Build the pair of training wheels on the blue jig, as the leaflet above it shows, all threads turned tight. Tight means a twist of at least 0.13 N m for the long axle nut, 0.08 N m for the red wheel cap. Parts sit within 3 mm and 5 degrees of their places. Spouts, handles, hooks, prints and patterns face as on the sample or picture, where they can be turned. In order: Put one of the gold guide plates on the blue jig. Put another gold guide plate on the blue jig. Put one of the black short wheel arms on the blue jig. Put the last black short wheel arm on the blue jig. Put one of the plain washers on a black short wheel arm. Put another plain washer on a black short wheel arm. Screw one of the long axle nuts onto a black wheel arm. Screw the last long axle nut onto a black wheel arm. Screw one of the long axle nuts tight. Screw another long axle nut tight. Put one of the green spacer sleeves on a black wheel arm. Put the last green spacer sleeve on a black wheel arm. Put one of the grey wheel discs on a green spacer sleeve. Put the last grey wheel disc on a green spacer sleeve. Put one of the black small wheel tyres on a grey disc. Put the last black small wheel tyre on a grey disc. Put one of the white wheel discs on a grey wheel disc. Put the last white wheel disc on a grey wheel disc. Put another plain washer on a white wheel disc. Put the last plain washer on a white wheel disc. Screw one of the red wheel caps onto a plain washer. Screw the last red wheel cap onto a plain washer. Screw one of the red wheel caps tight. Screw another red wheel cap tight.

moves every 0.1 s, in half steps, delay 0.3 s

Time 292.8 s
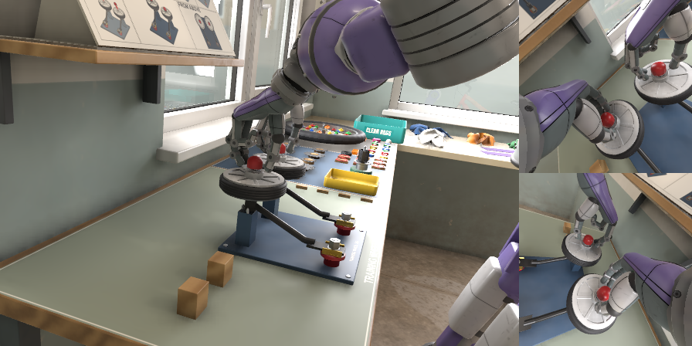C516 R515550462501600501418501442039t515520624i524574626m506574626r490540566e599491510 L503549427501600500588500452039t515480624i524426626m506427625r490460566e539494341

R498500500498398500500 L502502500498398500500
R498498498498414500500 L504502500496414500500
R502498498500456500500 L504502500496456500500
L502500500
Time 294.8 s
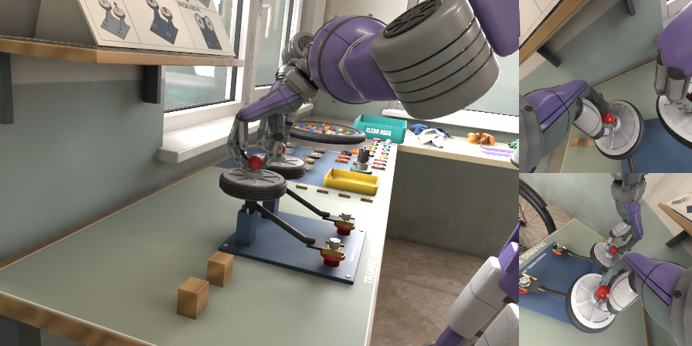C516 R515549462501600501441502419021t514527624i524562625m506562625r490540565e596489509 L503549427500600499598500482019t516470624i524438626m506436625r490460563e541497346

R500500498500594502500m499486493 L502500500502594498500
R500500500500584502500t506528489i497486495r500500497 L500500498500584498500r500499497e467438491
R500500500502580500500 L500498498500578498500
R500500500502576500500r500501497 L498498498500572500500
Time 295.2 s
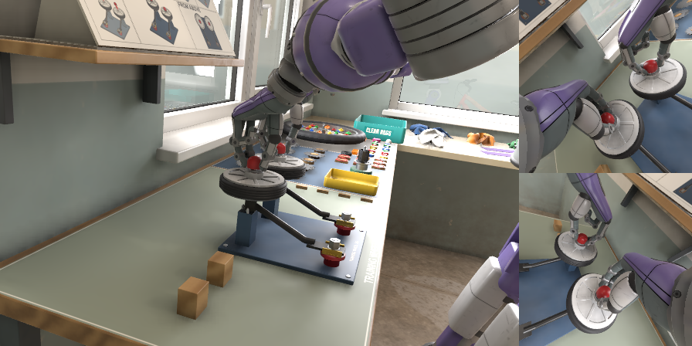C516 R515549462501600500403501475019t513528624i524561625m506562625r490540561e603498505 L503549427501600499564499423018t516470624i523438625m506436625r490460559e536486336

R500500498502576500500 L498498498502572500500r500499499
R500500498502574500500 L498498500500572498500
R500500498502582500500t504528490m500486494r500501499 L498498500500582498500
R500500498502592500500e455518418 L498498500500592500500r500499499
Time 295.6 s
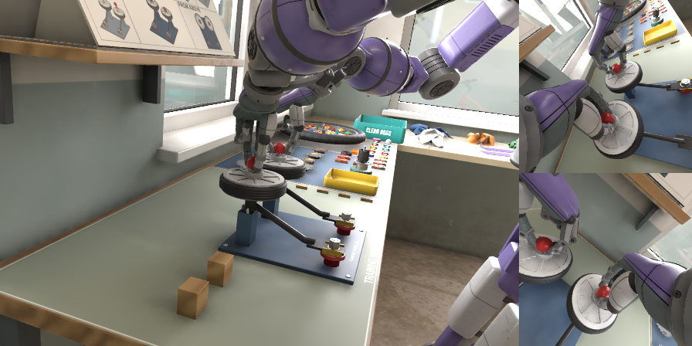C516 R515549462500600500404500527019t515528624i524561625m505562625r490541558e603505497 L503549427500600499518499402018t515470624i523438625m506436625r490459557e531479338

R500500498502574498500 L500498502502574500500
R500500498502534498500r500501499 L500496502500534498500
L500496502500510500500
hold
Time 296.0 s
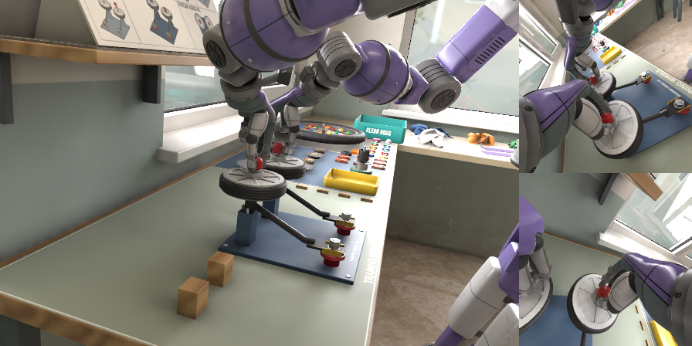C516 R515549462500600500442500582019t514528624i524561625m505562625r490542557e594511479 L503549427500600500452500412018t516470624i523438625m506436625r490457556e528480351

Rt503519494i498489496m500490495 Lt500475491m500512495
Rt502509498i499495499m500495498 Lt500488496i499506498m500506497
Rt500501500i500501500m500499500 L500498500t500501500i500499500m499500500
Rt500499500m500501500 Lm500499500
